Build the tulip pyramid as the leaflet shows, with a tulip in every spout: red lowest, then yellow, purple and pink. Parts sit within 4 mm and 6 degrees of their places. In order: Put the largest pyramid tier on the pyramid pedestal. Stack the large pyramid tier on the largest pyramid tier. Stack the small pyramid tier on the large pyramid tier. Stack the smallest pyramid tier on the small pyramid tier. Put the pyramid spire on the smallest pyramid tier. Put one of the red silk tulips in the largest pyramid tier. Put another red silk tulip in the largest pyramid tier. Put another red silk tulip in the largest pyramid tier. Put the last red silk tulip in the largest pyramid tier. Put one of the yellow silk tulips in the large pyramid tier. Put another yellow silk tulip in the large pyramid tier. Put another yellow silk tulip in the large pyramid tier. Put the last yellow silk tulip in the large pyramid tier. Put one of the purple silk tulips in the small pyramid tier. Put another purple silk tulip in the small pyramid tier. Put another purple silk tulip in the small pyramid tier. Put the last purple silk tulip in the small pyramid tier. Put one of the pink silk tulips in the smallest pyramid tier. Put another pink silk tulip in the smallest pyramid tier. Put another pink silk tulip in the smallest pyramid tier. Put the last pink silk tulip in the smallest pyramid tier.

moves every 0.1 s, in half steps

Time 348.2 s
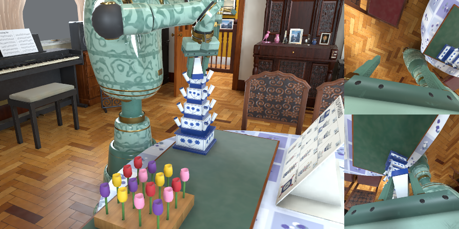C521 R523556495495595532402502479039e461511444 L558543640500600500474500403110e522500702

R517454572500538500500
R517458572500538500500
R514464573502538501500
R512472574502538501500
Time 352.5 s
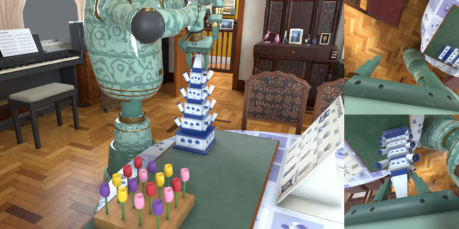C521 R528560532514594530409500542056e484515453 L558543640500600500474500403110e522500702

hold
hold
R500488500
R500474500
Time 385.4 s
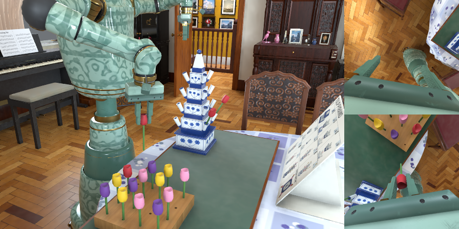C521 R480590466495600504406497465024e418507445 L520543655500600500485500401110e477500712

R518474609490496497500
R518478609490496497500e565532505
R518478609488498497500e581534509
R520478608488498497500
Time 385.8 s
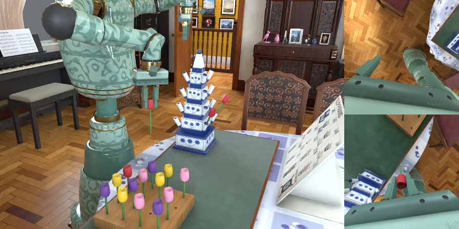C521 R484584489498600496407497463024e431513445 L520543654500600500485500401110e477500712

R520482608488498497500
R524484609487500494500
R526484610487500494500
R531486609487500494500
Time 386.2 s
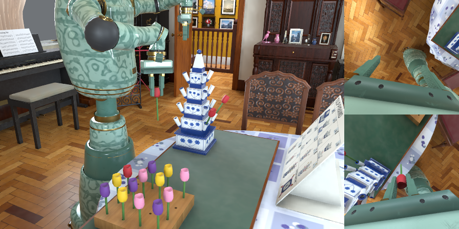C521 R489581512502599487408496462024e456521455 L520543654500600500485500401110e477500712

R532488610487500494500
R535492608488500492500
R540494606486502492500
R544496605486502492500
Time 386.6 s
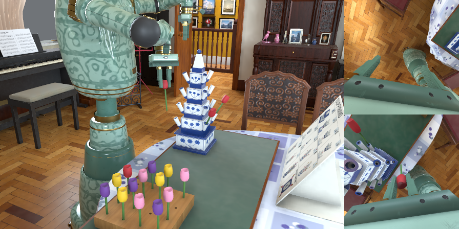C521 R496579535507597476407497463024e483520477 L520543655500600500485500401110e477500712

R547498603486502490500
R548504600488502490500e559492626
R550506592488502490500e541500616
R545510580492500493500e525506599
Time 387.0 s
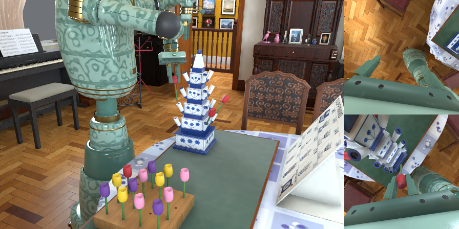C521 R507580556512593465406499465024e497517504 L520543655500600500485500401110e477500712

R540514564495500494500e512512579
R531520543e502522549
R524522526501500498500e498526529
R514522508
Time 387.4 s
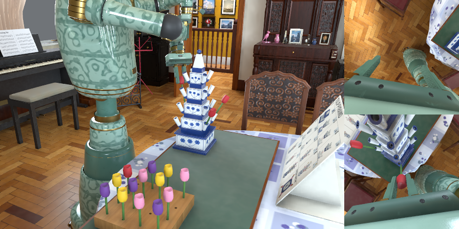C521 R514583566514591462406500465024e499520516 L520543655500600500485500401110e477500712

R505518497
R502510494
R501504496
R499502498
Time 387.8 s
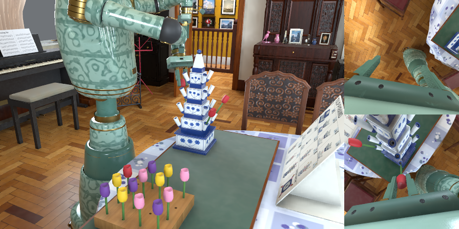C521 R515586566515592463406501465024e498523516 L520543655500600500485500401110e477500712

hold
hold
hold
R502506499494500498500
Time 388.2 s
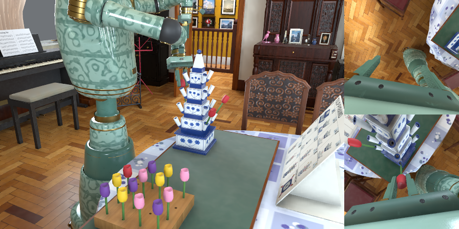C521 R515586566515591462406501465024e498523515 L520543655500600500485500401110e477500712

R504512499490500497500
R503516497492500498500
R503518490
R505524485
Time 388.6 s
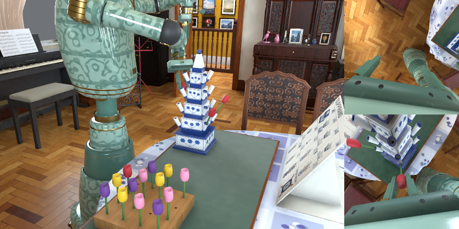C521 R516590564516589458406500465024e498524518 L520543655500600500485500401110e477500712

R505528483
R505528485500500500500
R504526487
R503520488
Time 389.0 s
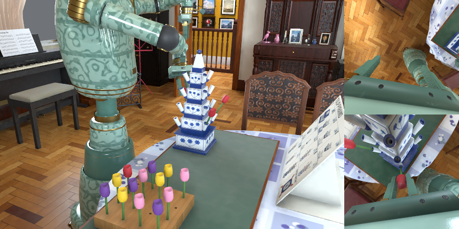C521 R517596561516589458406500465024e496529515 L520543655500600500485500401110e477500712

R502512492
R501506496
hold
hold
hold
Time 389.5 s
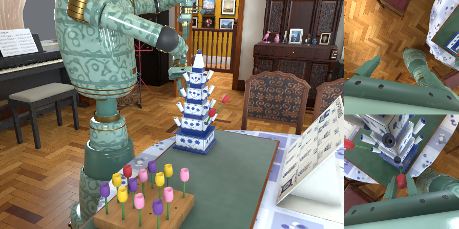C521 R517597561516589458406500465024e496530515 L520543655500600500485500401110e477500712

R501500498
hold
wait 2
R500500500
hold
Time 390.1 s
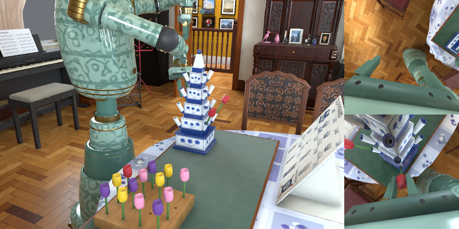C521 R517596561515589458406500465024e496530515 L520543655500600500485500401110e477500712

hold
hold
R500500500500500500515
hold
hold
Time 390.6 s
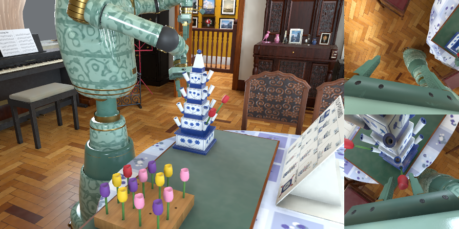C521 R518597561515589458406500466039e496530515 L520543655500600500485500401110e477500712

R498498499
hold
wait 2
R497494503
R495486509
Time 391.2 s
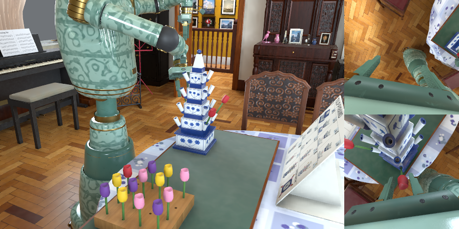C521 R517596561515589458406500465039e496530515 L520543655500600500485500401110e477500712

R493472517
R490464520
R485464510
R479468492
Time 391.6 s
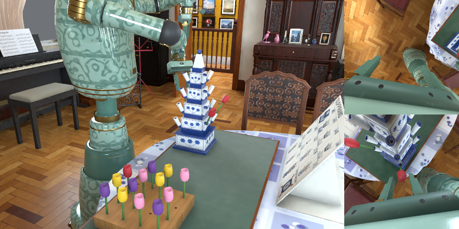C521 R515590564516589458406500465039e498524517 L520543655500600500485500401110e477500712

R470468466503498503500
R459466446508496507500
R450466429511496512500e483484401
R443468419514496515500
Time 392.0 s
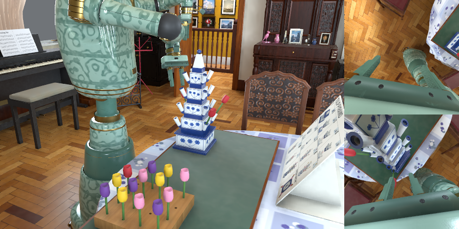C521 R507583554513592463407498463039e497519503 L520543655500600500485500401110e477500712

R440474412516496517500
R442482408516496517500
R444494406516496515500
R449504404516498515500e402522380
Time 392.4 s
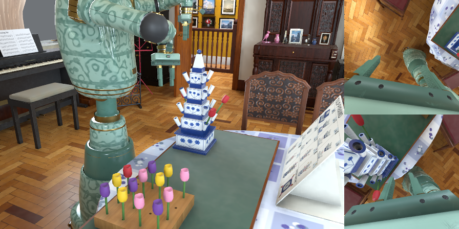C521 R495579535504597475409493459039e484519477 L520543655500600500485500401110e477500712

R453514403516498515500e387526390
R458522400515500513500e375520401
R462528401516502511500
R464532402516502509500
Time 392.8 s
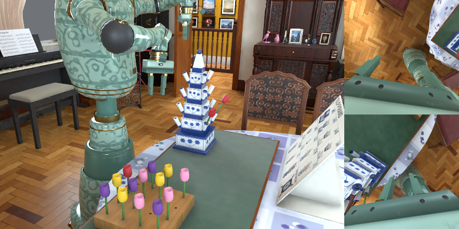C521 R486583515494599488410490458039e459523456 L520543655500600500485500401110e477500712

R468534403515502506500
R472534402515504505500
R476534403515504505500
R479532402516504503500
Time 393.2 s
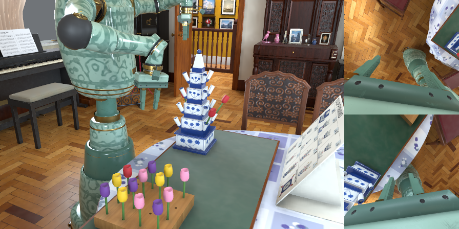C521 R481591494489599500409490459039e434518447 L520543655500600500485500401110e477500712

R479530400515506500500
R482526399515506500500
R482522399516506501500
R484520399515508498500
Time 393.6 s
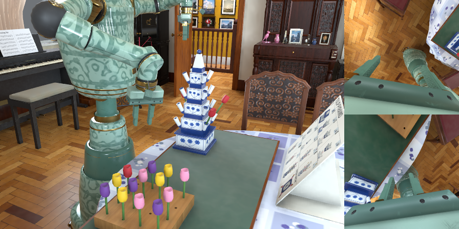C521 R477597472489599512408494462039e421510445 L520543655500600500485500401110e477500712

R484518397514508496500
R484516397513506498500
R484514397511504499500
R486516400505502497500
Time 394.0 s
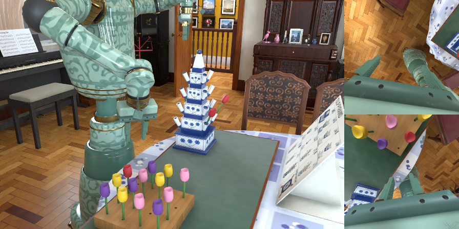C521 R473601451491597522406499466039e418508445 L520543655500600500485500401110e477500712

R487518411
R488520426
R492522448
R496524465
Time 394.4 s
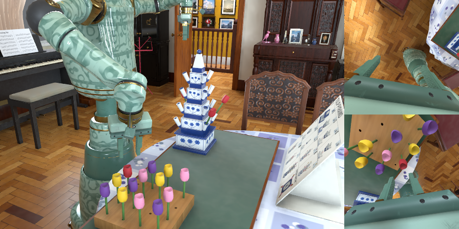C521 R471605434492597523406500466039e420511445 L520543654500600500485500401110e477500712

R497522482
R500516494500500500500
R500510500
R499506502
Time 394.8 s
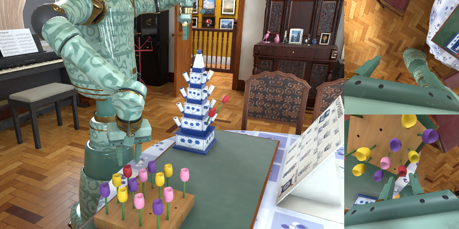C521 R471609432492597523406500466039e422513445 L520543655500600500485500401110e477500712

hold
hold
hold
R494508498
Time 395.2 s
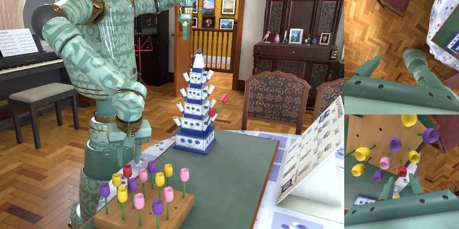C521 R471609432492597523406500466039e422513445 L520543655500600500485500401110e477500712

R492518498
R494534498
R498542499
R500538500
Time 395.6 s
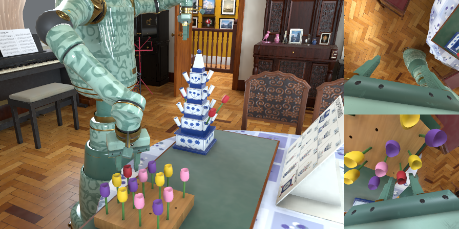C521 R470616432492597523406500466039e424517446 L520543654500600500485500401110e477500712

R498526499
R498514499
hold
hold
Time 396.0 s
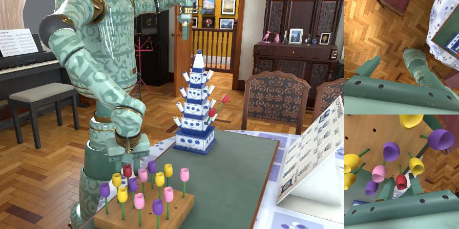C521 R470619432492597523406500466039e425519446 L520543655500600500485500401110e477500712

R500498500500500500481
R500500500
hold
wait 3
R500490500
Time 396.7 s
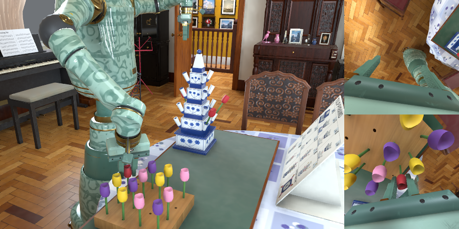C521 R470619431491597523406500466024e425519446 L520543655500600500485500401110e477500712

R500478500
R500456500
R501438502
R503426511500498500500
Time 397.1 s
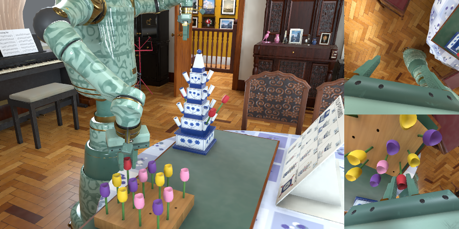C521 R470611432492597523406500466024e422514445 L520543654500600500485500401110e477500712

R508426523501496498500
R516430544500494494500
R525438566501490490500
R532448582502484486500
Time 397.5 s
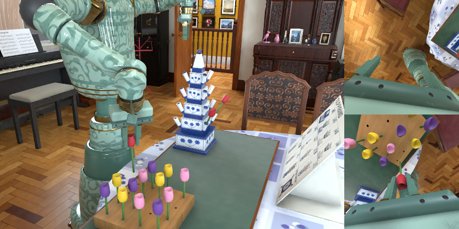C521 R473596440495598521408504462024e415505445 L520543654500600500485500401110e477500712

R538458592501480482500
R538466599502480480500
R535472602504480480500
R530478605504482480500
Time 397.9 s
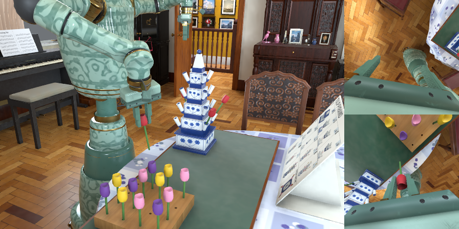C521 R481589461505597522416516449024e413502445 L520543655500600500485500401110e477500712

R527482606504482480500
R523484607502480480500
R520484608502480480500
R518486608504482480500
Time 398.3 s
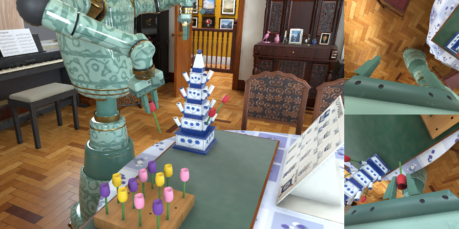C521 R486585483516596524427528438024e415504445 L520543655500600500485500401110e477500712

R517488607504482478500
R515492605504480478500
R514494600504482480500e543534502
R514496586503486484500
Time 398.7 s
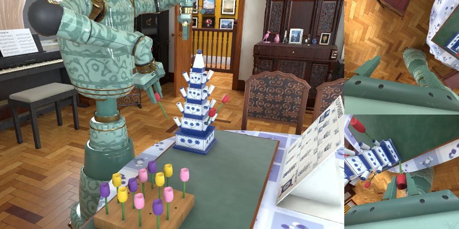C521 R489583506526592530441540430024e422511445 L520543655500600500485500401110e477500712

R515498571503490488500
R511508553502494494500
R512514537501496496500
R509514519
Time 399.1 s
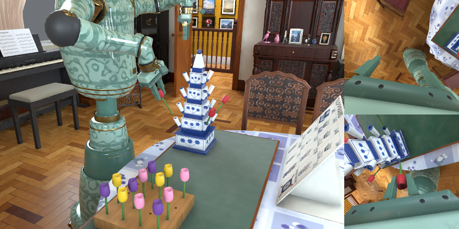C521 R492585518530590532448544427024e430518446 L520543655500600500485500401110e477500712

R507512506
R504508501
R502504501
hold
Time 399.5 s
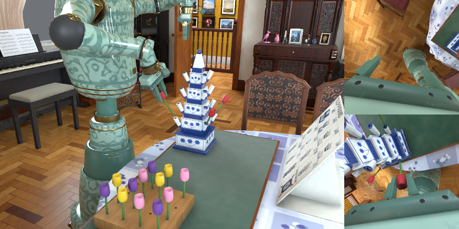C521 R493586519530590533448544427024e432519447 L520543655500600500485500401110e477500712

hold
hold
R501504504498502499500
R502510509
R506516508499500498500
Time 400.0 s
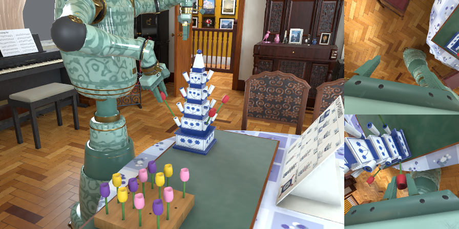C521 R494588520531590532447544427024e433521447 L520543655500600500485500401110e477500712

R509518505
R512522503
R513526506
R515528506
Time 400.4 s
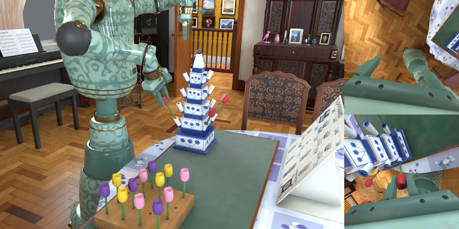C521 R496592521531590532448544427024e435524448 L520543655500600500485500401110e477500712

R513526506
R510518503
R506512502
hold
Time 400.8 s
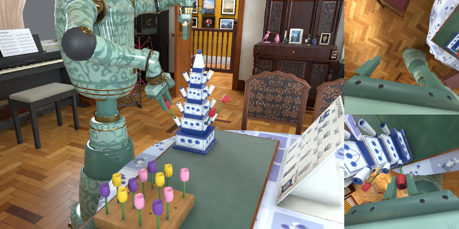C521 R498597522531590532448544427024e438527450 L520543655500600500485500401110e477500712

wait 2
R500500500
R502502501
R502502501
R502502501500500500515
hold
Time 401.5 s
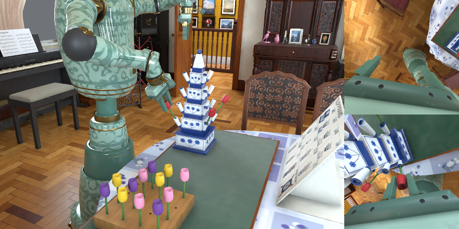C521 R499597522531590532448544427039e438527450 L520543655500600500485500401110e477500712

hold
hold
hold
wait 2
R494492498
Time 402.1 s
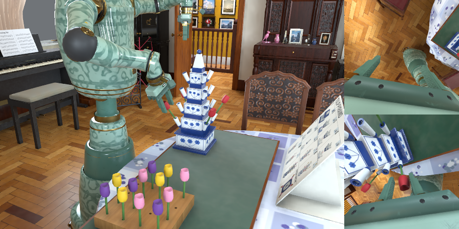C521 R499597522531590532448544427039e438528450 L520543655500600500485500401110e477500712

R487482496
R481470492
R476464489
R478468483
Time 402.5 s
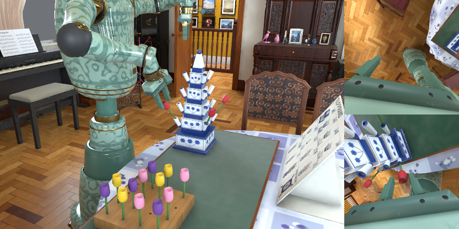C521 R495592520531590532448544427039e434523448 L520543655500600500485500401110e477500712

R479478471
R475486449499498504500
R469492428498496508500
R461496412497492512500
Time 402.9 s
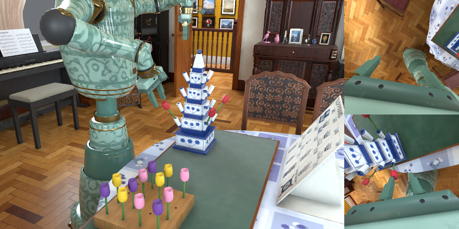C521 R490589510529591531448542426039e425514445 L520543655500600500485500401110e477500712

R456498402495490515500
R456500395495490517500
R458502396495490517500
R455506397492488519500
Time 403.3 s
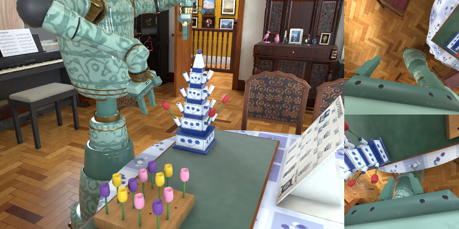C521 R481589488516594529449533421039e413504445 L520543655500600500485500401110e477500712

R455508397492488519500
R458512396492490521500
R460514394494490521500
R463518393494490521500
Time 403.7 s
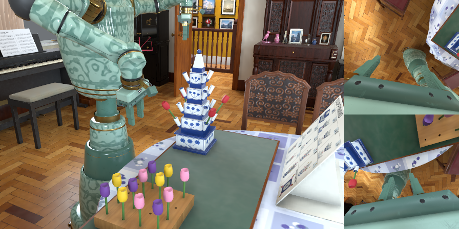C521 R472591466501597525451522416039e410500445 L520543655500600500485500401110e477500712

R467520392491490522500
R473522394491492522500
R479526394493492523500
R483530395493492523500
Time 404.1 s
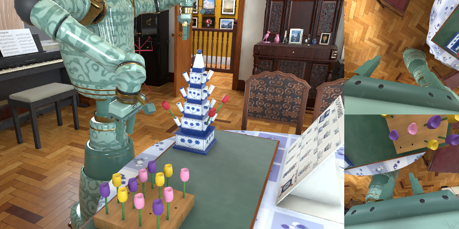C521 R466596443484597520454511412039e414504445 L520543655500600500485500401110e477500712

R486532400491492522500
R490532412492494519500
R494534427494496513500
R496534449e538530505
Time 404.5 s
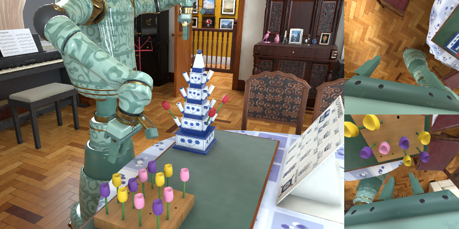C521 R464602424470594517457502410039e424515445 L520543654500600500485500401110e477500712

R497534468495498503500
R501526484
R500518494
R501510498
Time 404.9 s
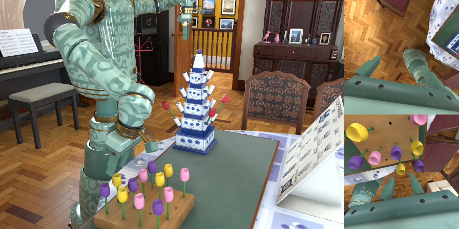C521 R463608420469594515457500410039e429518446 L520543655500600500485500401110e477500712

R500506500
R500502500500500500500
hold
hold
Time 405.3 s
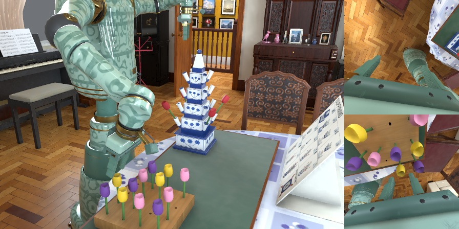C521 R463609420469594515457500410039e429519446 L520543655500600500485500401110e477500712

R499500502
R499502502
R498508499
R498518499
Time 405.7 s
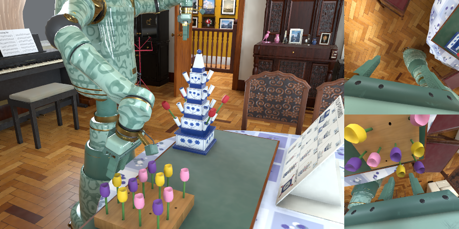C521 R463610420469594515457500410039e429519446 L520543655500600500485500401110e477500712

R498532501501502498500
R498542501
R500538500500500500500
R500528500
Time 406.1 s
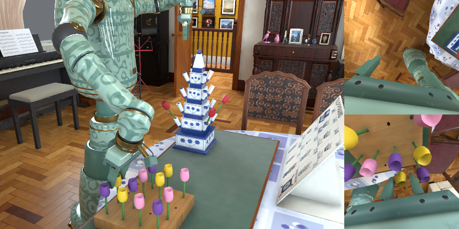C521 R463618420469594515457501410039e432524448 L520543654500600500485500401110e477500712

R502514501
R500504500
hold
R498500499500500500481
hold
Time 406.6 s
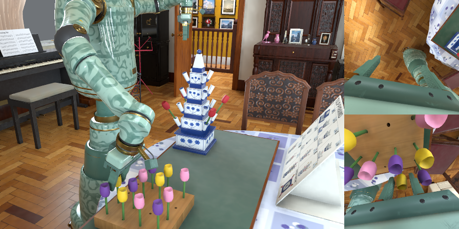C521 R463619420469594515457500410039e434526448 L520543655500600500485500401110e477500712

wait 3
R500500500500500500495
hold
hold
R500490500
R500476500
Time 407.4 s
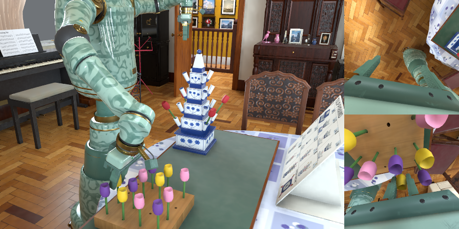C521 R463619420469594515457500410025e433525448 L520543655500600500485500401110e477500712

R500454500
R499436502
R502424513
R506420529
